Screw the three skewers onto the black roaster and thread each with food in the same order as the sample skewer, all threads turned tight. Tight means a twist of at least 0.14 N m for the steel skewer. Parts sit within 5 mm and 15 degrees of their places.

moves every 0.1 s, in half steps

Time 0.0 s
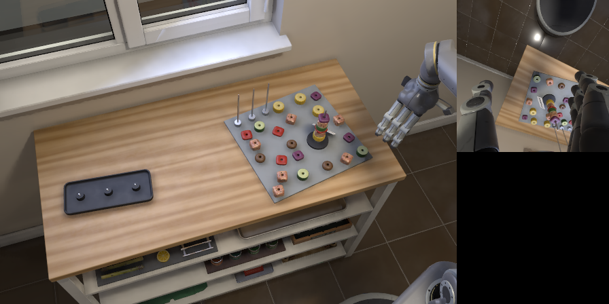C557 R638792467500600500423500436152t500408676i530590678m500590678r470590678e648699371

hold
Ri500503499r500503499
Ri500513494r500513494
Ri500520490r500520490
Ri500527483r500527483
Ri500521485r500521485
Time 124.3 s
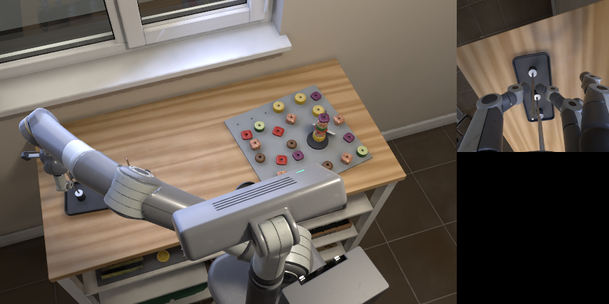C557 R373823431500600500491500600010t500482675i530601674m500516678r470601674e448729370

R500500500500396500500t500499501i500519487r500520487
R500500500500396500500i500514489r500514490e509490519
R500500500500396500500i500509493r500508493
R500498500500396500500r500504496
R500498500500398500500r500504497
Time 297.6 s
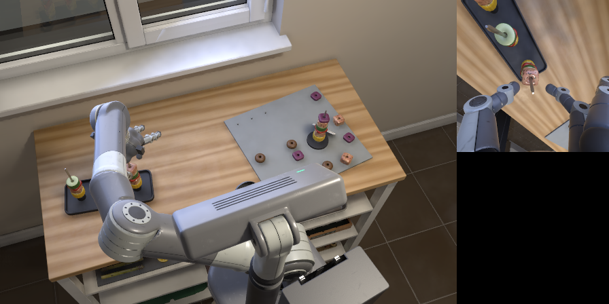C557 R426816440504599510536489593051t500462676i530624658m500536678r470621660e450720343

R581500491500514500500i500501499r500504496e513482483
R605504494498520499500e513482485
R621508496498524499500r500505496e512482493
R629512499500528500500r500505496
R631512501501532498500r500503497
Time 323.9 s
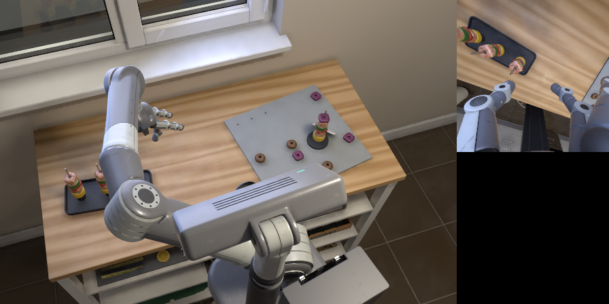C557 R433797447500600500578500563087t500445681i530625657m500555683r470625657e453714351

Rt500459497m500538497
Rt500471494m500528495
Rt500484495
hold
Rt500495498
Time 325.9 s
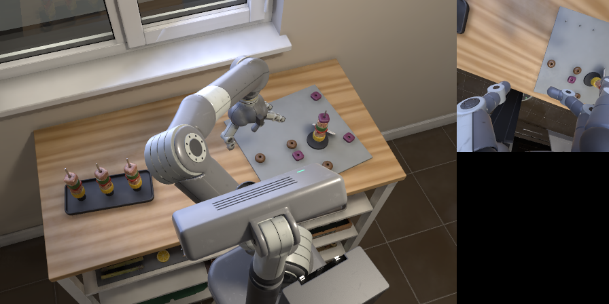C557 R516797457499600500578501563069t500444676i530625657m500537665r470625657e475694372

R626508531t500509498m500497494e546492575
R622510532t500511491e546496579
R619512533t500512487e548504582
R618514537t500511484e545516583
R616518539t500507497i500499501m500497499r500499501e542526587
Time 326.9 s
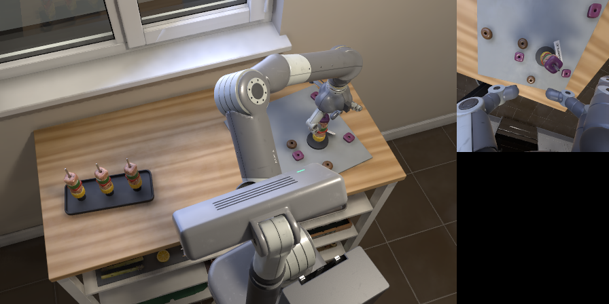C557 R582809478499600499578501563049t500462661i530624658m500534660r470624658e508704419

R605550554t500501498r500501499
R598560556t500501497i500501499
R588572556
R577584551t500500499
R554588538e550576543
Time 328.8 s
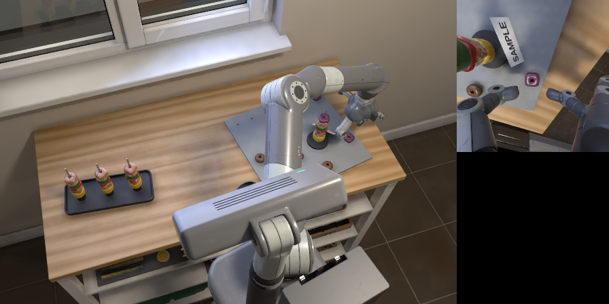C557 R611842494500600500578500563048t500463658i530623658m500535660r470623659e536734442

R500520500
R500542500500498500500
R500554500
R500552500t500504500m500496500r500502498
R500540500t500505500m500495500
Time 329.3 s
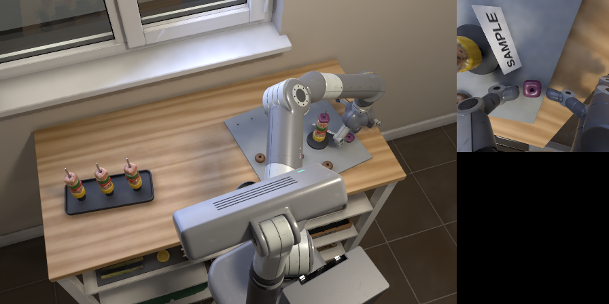C557 R611854494500600500577500563045t500465658i530623658m500533660r470622659e538740444

R500524500
R500508500t500505500m500495500
Rt500506500m500496501
Rm500496501
Rm500496500
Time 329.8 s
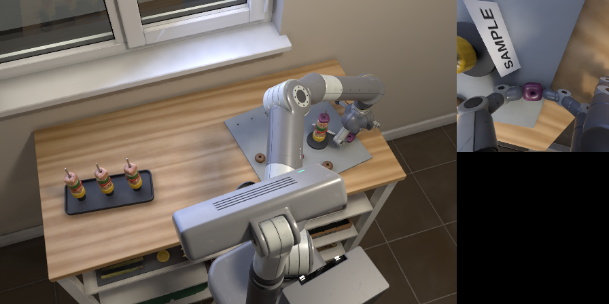C557 R611855494500600500577500563033t500471658i530623658m500527660r470622659e538741444

Rt500499499i500501499m500498499r500502498
Rt500501499i500499501m500495498r500499500
Rt500502498i500494505m500493497r500495504
Rt500503499i500491507r500493505
R500498500t500504499i500491507m500493498r500494504
Ri500492506r500496503
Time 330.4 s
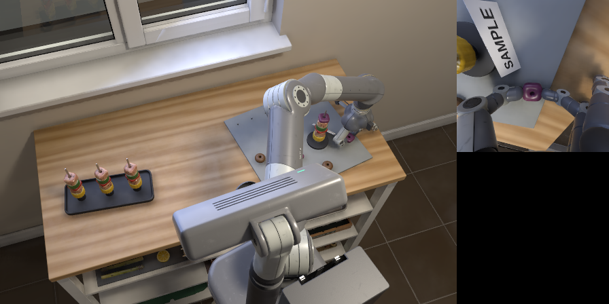C557 R611855494500600500577500563031t500471657i530615665m500525659r470610669e538741444

R500496500t500505499i500492505m500493498e496502501
R498494499i500493505r500499500e496502501
R500490500i500494504m500493498e498498499
R500478500
R500464500t500505498i500499500
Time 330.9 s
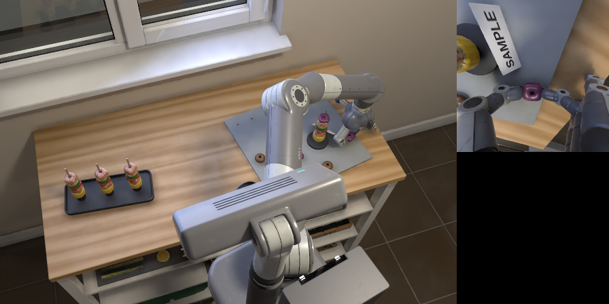C557 R611852494500600500577500563030t500471658i530605672m500525660r470603674e537740444

R498442499
R493422494i500499500
R479400486i500496502
R461388477i500495503e455428467
R441392465i500495503
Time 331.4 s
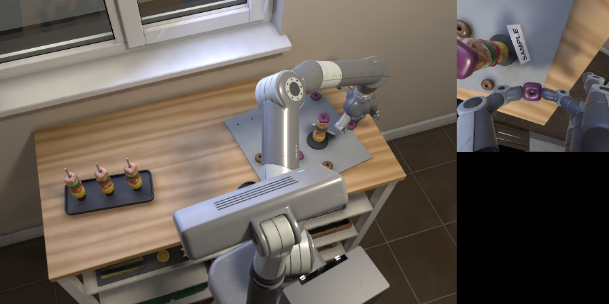C557 R606829492500600501577499563030t500471658i530602673m500525660r470602674e530725437

R423404456
R410416450
R400426447496498501500e421432432
R392436447e421440426
R390446449e425446419
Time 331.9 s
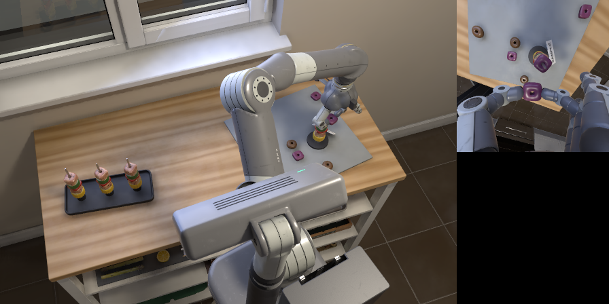C557 R581806478501600501577499564030t500471658i530598675m500525660r470602674e509703419

R392454449e432456417
R391460453e448454411
R386464454e480438395
R382466453e514424381
R378468454e541428383
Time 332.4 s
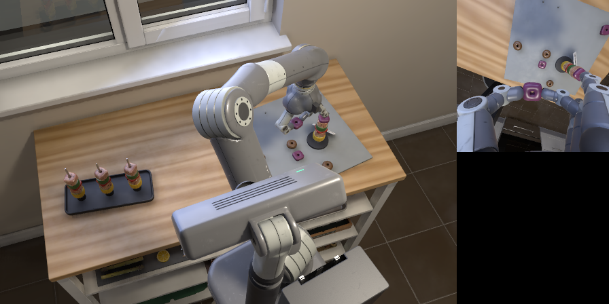C557 R550795465501600501577499564030t500471658i530598675m500525660r470602674e499686390

R377472457e559438394
R374478459498498501500e570450414
R372480460e559466431
R371482462e530482450
R369484464
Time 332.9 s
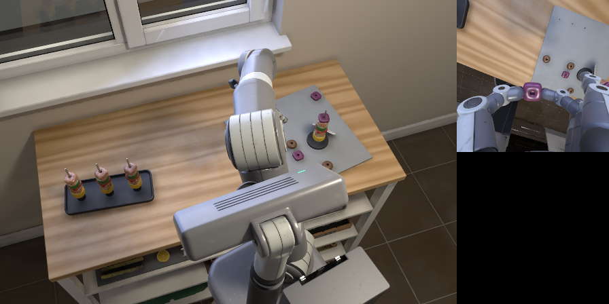C557 R515789454500600501577499564030t500471658i530598675m500525660r470602674e513674366

R370488468
R372492468
R369496470
R369498472
R370502476e433522486
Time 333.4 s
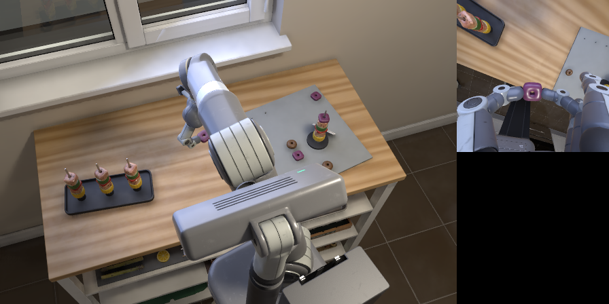C557 R478787446501600500577499564030t500471658i530598675m500525660r470602674e505676361

R369506478
R368512482
R369516484
R373524487
R376532490
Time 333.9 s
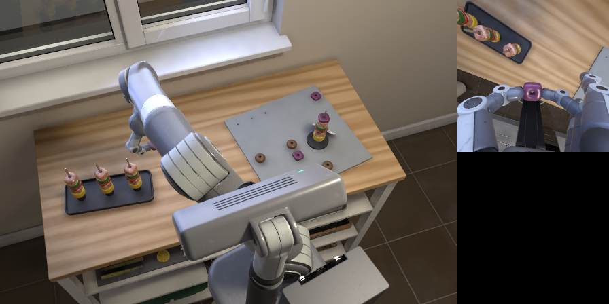C557 R441790442501600500577500564030t500471658i530598675m500525660r470602674e483686360

R393540495
R417546500
R448544502
R472540503
R491524502
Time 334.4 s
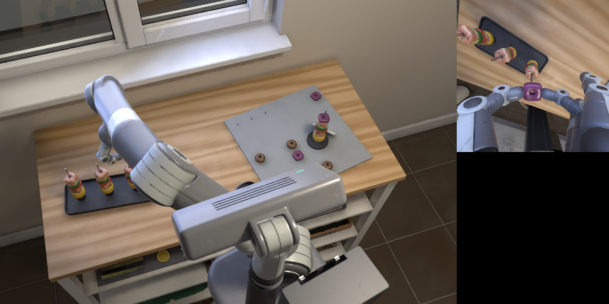C557 R421802441501600499576500565030t500471658i530598675m500525660r470602674e468698363

hold
hold
hold
R499500502
hold
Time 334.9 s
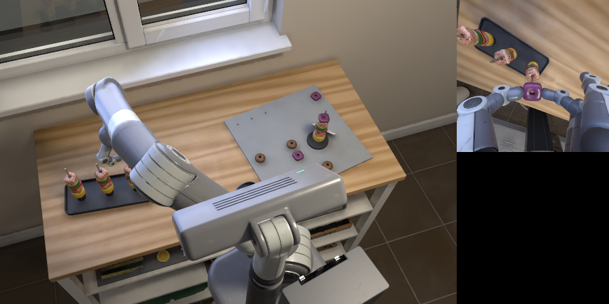C557 R420803441500600500576500565030t500471658i530598675m500525660r470602674e468698363

R500506500
R501518498
R501530498
R500534500
R500536500
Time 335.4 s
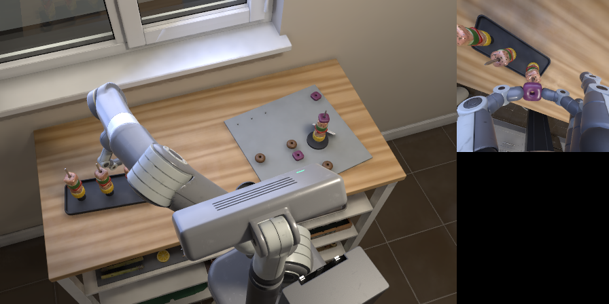C557 R420808441500600500576500565030t500471658i530598675m500525660r470602674e466700363

R500540500e482518499
R501542498t500503499m500495498r500504498
R500540500t500501500m500499500r500501500
R502532501t500499500m500501500
R500516500t500497500m500502500
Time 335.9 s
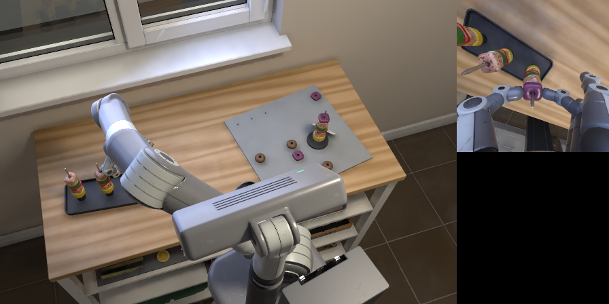C557 R420820441500600500576500565032t500471658i530598675m500526660r470602674e462704364

Rt500496500m500503500
R500500500t500493501i500505497m500506500r500505497
Rt500494500i500514491m500507500r500509495
Ri500515490r500513491
R500498500i500516489r500516488
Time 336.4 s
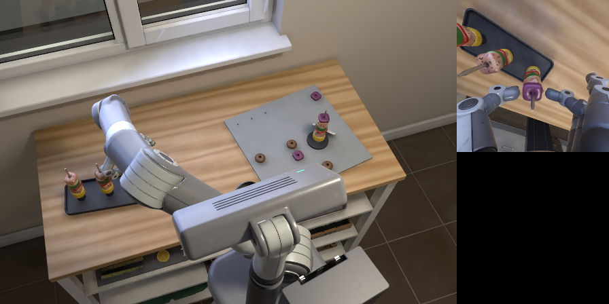C557 R420820441500600500576500565046t500464658i530610668m500534660r470607671e462705364

R500484500i500513490r500512491
R500466500i500510492
R502446501
R502432501r500505496
R502436501r500505496
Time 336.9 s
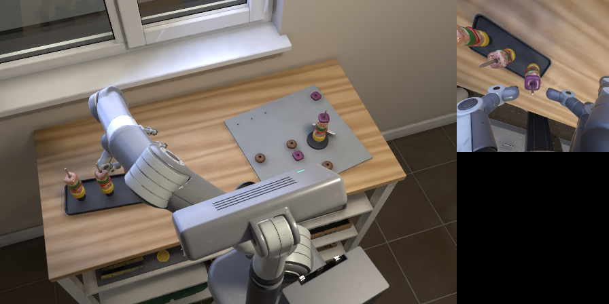C557 R420809441499600500576500565048t500463658i530623658m500535660r470618663e466700363

R503452503i500501499r500505496
R511474513499494498500r500505495
R522492527499488498500
R540506542499482498500r500504496
R557510557499472498500r500503497
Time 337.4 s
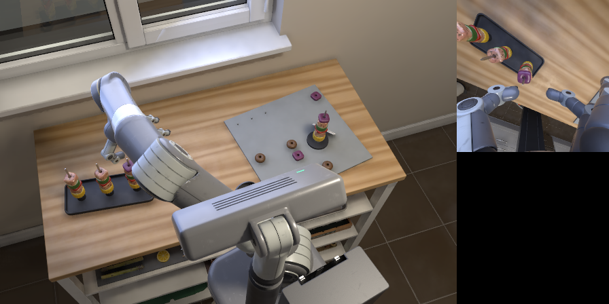C557 R426803446501600500570499571048t500463658i530624657m500535660r470620661e469697366

R571514572499460498500r500503497
R583520581499450498500
R589522583499442496500r500503497e521506566
R591522582500436494500r500503497e522508564
R592524580500432494500r500503497e528504562
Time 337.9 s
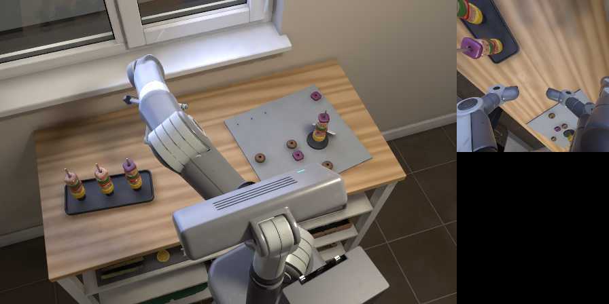C557 R449808468505600499527499596048t500463658i530624657m500535660r470618663e476698384

R596524579502428494500r500503497e533502559
R599524575502424494500
R598524573504422495500
R599524571505420495500
R601524570506420493500r500506495
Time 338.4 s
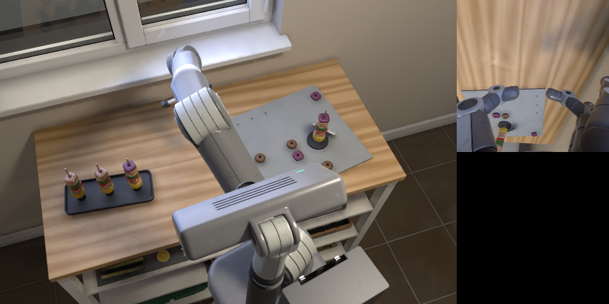C557 R477816489509599506454498589048t500463658i530624657m500535660r470615665e488698400

R603526568507420496500
R604526566507420498500
R603524562509424498500r500505496
R600524557509430498500r500505496
R597524554506434500500r500505496
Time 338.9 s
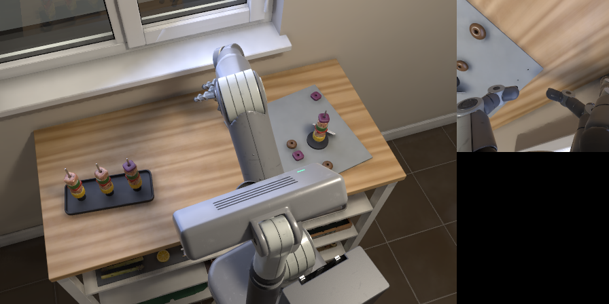C557 R503822505504599517408497539048t500463658i530624657m500535660r470620661e509698414

R595524553506438502500r500504496
R597524554508442502500e592522542
R602524551508446502500r500503497
R606526552505448504500r500505496
R612526554503452503500
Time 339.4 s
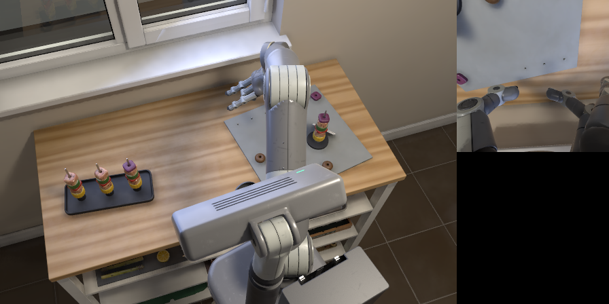C557 R533830521491598520403496477048t500463658i530624657m500535660r470623659e536706426

R614526553503460503500r500502498
R613526550503476503500
R613528548504490501500
R614528544
R610526539
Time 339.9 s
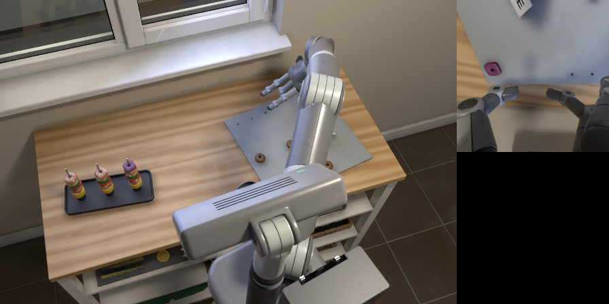C557 R565837534485597519410495457048t500463658i530624657m500535660r470625657e558725435

R595522533
R578520526
R555514517
R537508510
hold
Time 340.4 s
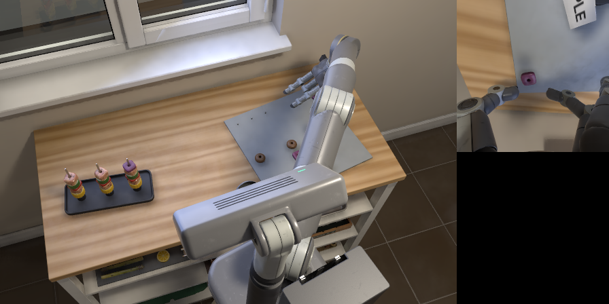C557 R585842540485597520410495457048t500463658i530624657m500535660r470625657e568741438

R502500501
hold
hold
R498520506500492500500
R495540511500486500500
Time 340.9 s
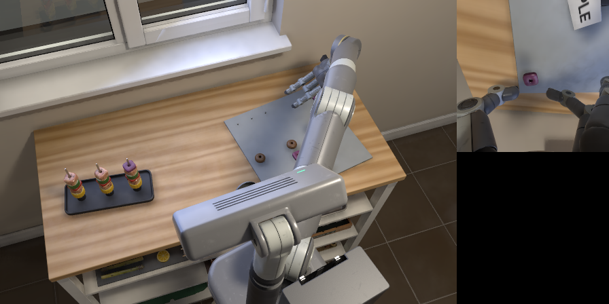C557 R585843541485597520411495455048t500463658i530624657m500535660r470625657e568743438

R492554512500488500500
R494552513500492500500t500504500m500496500
R495538509t500505500m500495500
R496524505t500504500m500495500
R499510502t500505500m500495500
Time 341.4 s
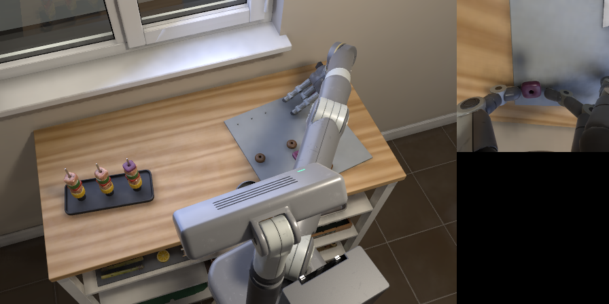C557 R584855544484597518414495449041t500466658i530624657m500531660r470625657e567757441

Rt500505501m500495500
Rm500495500
Rt500503501m500495500
Rt500499500i500499501m500498499r500499501
Rt500501499i500495504m500495497r500495504
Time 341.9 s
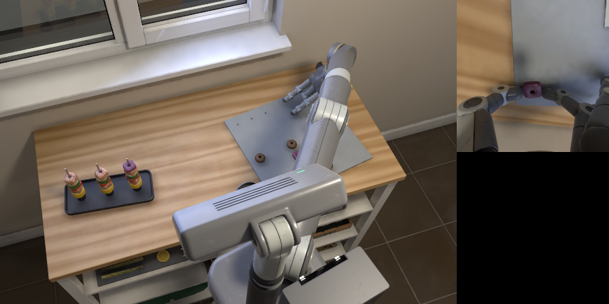C557 R584855544484597519414496450032t500470657i530624657m500526660r470624657e567757441

Rt500503498i500493506m500493496r500493506
Ri500492506r500493506
R499502498t500505499i500492506m500493498r500492506
R500500500i500492506r500492506
R500498500i500492506m500493498r500492506
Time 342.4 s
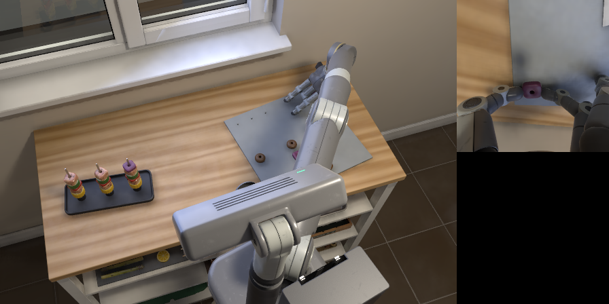C557 R583855544483597518414495449030t500471657i530618662m500525660r470614666e567757441

R500494500t500505499i500492506m500492498r500492505
R500490500i500492505m500492497r500492505
R496484501i500492505r500493504
R485478502i500492505r500493504
R460474501i500492505
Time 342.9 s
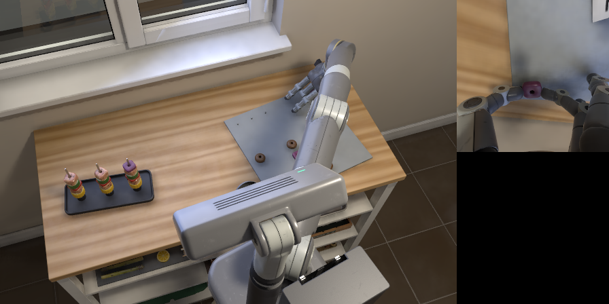C557 R581851544484597518414495450030t500471658i530607670m500525660r470601674e567753441

R435474501i500492505m500493497r500496502
R407472499t500504499i500492504m500494498e451440499
R388470494t500502499m500496499
R377466487500498500500i500501500r500502498
R374466482i500504498r500504497
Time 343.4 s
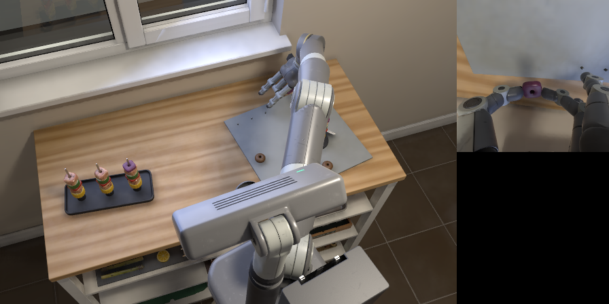C557 R552842542484597519414495449031t500471658i530600674m500525661r470599674e554736440

R374468475500498500500i500506497r500506497
R375468471498496499500i500505497r500506497
R377468466498494499500
R378468460500494500500
R381468457499494502500i500502499r500501499
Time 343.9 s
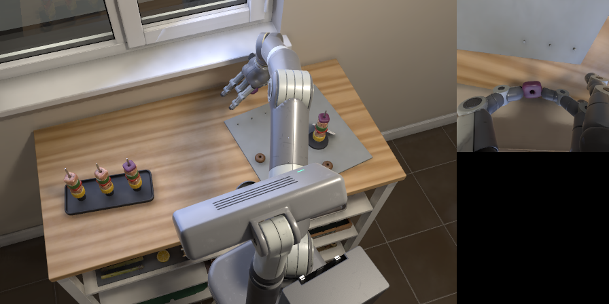C557 R517834534483597519416496446031t500471658i530606671m500525661r470606671e538720435

R382468453498494501500r500501499e441458473
R383470449498492499500
R383470444500492500500
R389470438500492500500
R392470435498492499500
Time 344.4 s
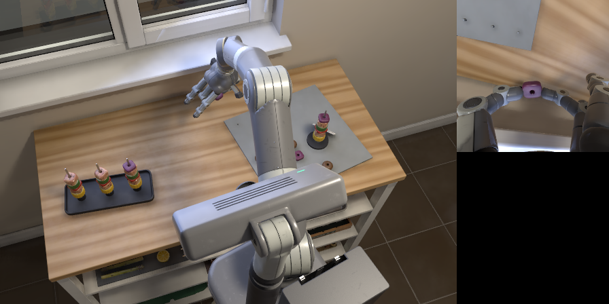C557 R488826520482597518420496441031t500471658i530607670m500525661r470607670e522708426

R393472431498492499500
R393472429500492500500
R396470425499492502500
R400472420498492501500i500499501m500495498r500499501e457472455
R402474419498490499500
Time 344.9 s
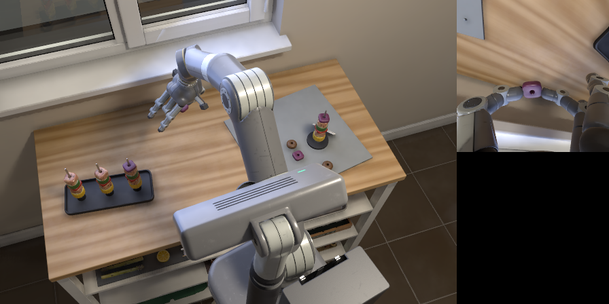C557 R456817498480597515425495434031t500471658i530607670m500525661r470606670e510699414

R403474415498490499500
R406472412498492499500
R409474410500492500500
R410474406500492500500
R412476405498494499500
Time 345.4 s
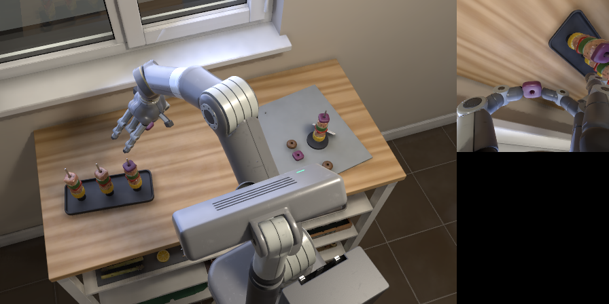C557 R429810473480597514430495428031t500471658i530606671m500525661r470606671e500692401

R417478404498494499500
R417478402500492500500t500503499i500499500r500499500
R420478401500494500500i500498501m500494497r500498501
R422482401500496500500i500497501r500497502
R427484413499496502500i500497502r500497502e470496460
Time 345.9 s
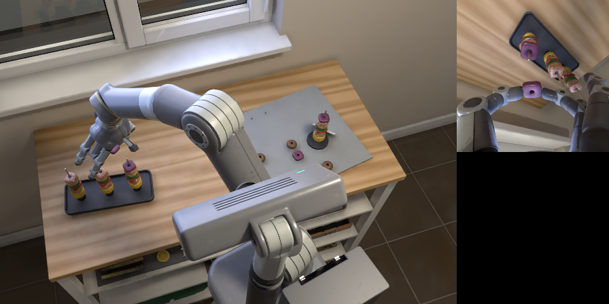C557 R408805448479597513434496425030t500471658i530604672m500525660r470604672e492689389

R436488430499496502500t500504499i500495502m500493497r500495502
R454492450i500494503r500495502
R469498469498498499500t500503499i500496502m500495498
R483498485i500502499m500496498r500502499
Ri500506497r500505498
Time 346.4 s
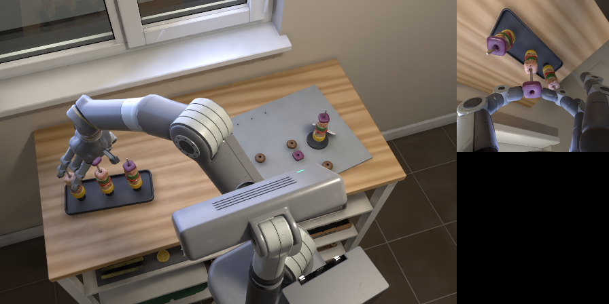C557 R396803436479597512435495424031t500471658i530600674m500525660r470600674e487690384

R500500500i500507497r500506497
Ri500505497r500505497
hold
hold
R502500501
Ri500502499r500502499
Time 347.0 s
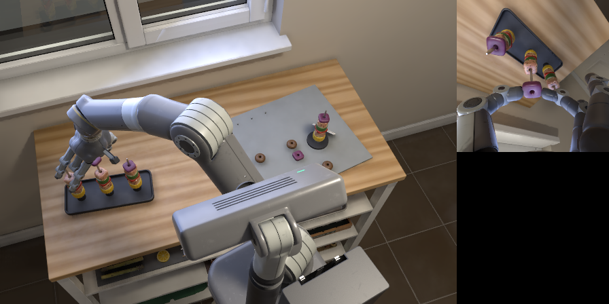C557 R396803436479597512436495424031t500471658i530606670m500525660r470606670e487690384

hold
hold
R499514502
R499528502
R499534502
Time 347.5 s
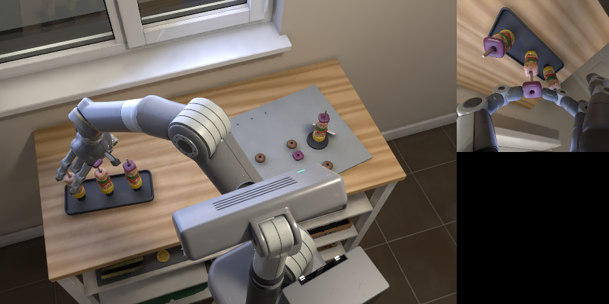C557 R396807436479597511435495424031t500471658i530608670m500525660r470607670e486691385

R498534499502500501500
R500538500
R500542500t500502499m500497499
R502542501t500501500m500499500
R502536499t500499500m500501500
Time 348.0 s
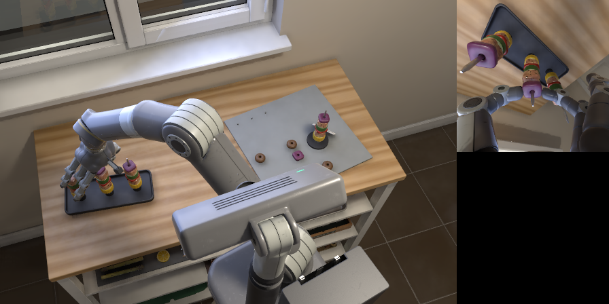C557 R396818436479597512435495424032t500471658i530608670m500526661r470607670e482695388

R500520500t500498500m500502500
Rt500496500m500503500
R500500500t500495501m500504500
Rt500493501i500508495m500507500r500508495
Rt500495500i500512491r500512492
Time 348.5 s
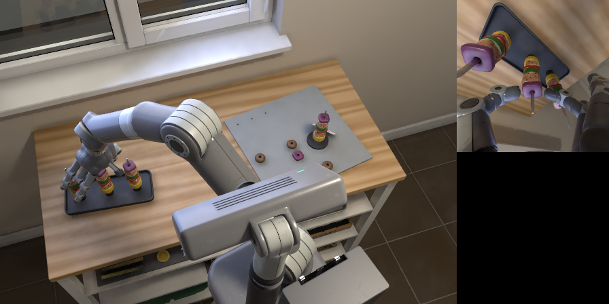C557 R396820436478597512435495424042t500466658i530609668m500531661r470609668e481696388

R502494499i500513491m500504499r500513491
R507478496i500509493r500509493
R515458492i500506495r500505495
R527438487r500502498
R543428487r500504496
